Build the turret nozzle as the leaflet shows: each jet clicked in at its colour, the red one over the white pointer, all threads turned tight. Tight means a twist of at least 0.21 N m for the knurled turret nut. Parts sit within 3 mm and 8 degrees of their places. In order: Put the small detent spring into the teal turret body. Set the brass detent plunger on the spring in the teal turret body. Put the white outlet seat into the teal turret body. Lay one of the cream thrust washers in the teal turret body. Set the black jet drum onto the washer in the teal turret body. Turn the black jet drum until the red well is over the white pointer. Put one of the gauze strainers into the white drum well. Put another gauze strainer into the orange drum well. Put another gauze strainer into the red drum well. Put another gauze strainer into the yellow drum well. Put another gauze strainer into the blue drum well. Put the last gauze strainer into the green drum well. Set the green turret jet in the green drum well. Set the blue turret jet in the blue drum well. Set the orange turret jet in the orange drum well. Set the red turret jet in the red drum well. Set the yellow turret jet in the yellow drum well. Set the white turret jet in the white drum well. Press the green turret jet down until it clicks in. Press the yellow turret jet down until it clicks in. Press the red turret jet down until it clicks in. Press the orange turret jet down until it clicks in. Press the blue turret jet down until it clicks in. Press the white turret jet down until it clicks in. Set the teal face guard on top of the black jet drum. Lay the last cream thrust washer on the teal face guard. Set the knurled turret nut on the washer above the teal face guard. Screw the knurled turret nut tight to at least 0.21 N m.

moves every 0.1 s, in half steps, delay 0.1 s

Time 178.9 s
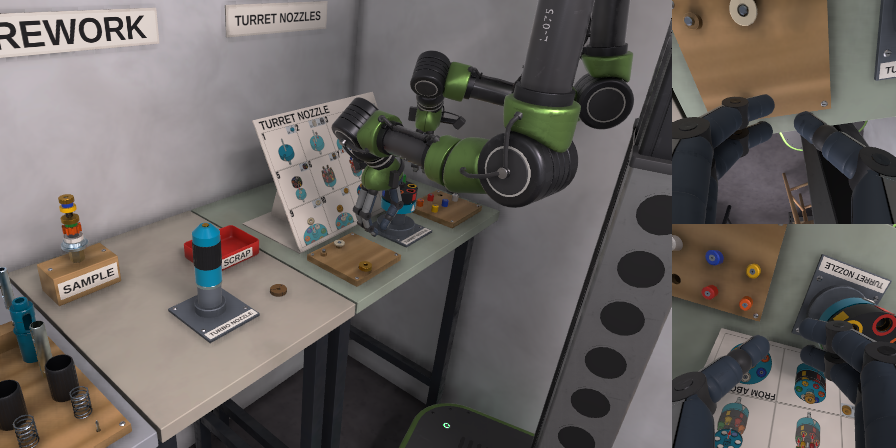C527 R562619553500600499465499406022t500480646i512520646m488519647e639562511 L528630494500600500584500555015t500516645i512484646m488484647e568565418

R581582547503526500500
R573578543500522500500
R560564534500518500500
R545546524501514498500
R525526513503508500500
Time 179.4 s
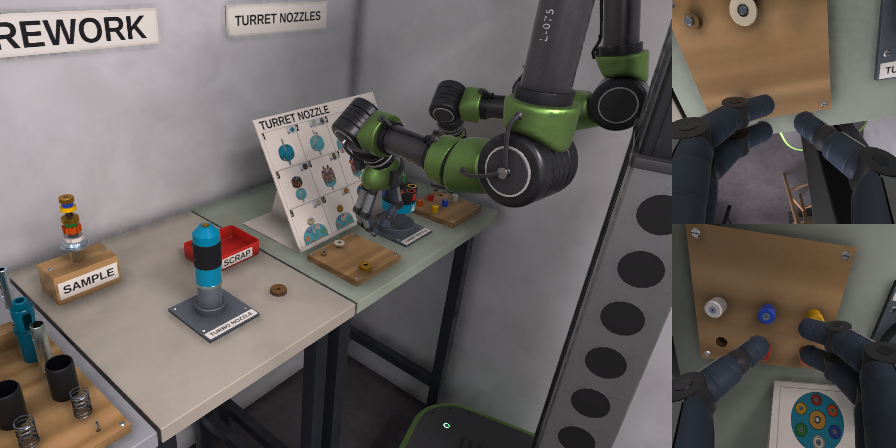C527 R578635563500600499450499414022t500480646i512519646m488519647e640561504 L528630494500600500584500555015t500516645i512484646m488484647e568565418

hold
hold
hold
hold
R500510500
R500522500
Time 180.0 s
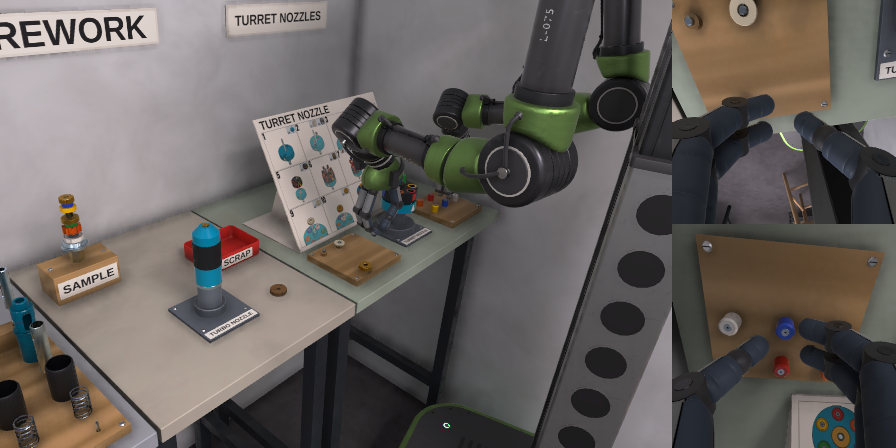C527 R580638564500600500447500415022t500480646i512519646m488519647e640561503 L528630494500600500584500555015t500516645i512484646m488484647e568565418

R500530500
R500532500
R500526500
R501520498
hold
